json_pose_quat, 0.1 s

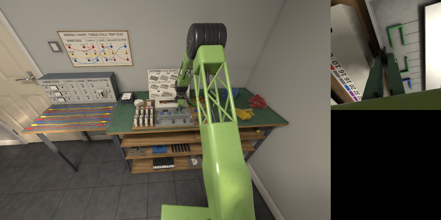R 869 125 26, 0 0 -100, -99 -13 0, 9. Base. Head 3 38. Camera 26 199 694, 78 4 -62, 6 -100 0
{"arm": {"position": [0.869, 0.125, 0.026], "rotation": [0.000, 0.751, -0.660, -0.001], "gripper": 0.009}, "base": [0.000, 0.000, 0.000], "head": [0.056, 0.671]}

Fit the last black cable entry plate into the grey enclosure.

{"arm": {"position": [0.869, 0.125, 0.021], "gripper": 0.000}}
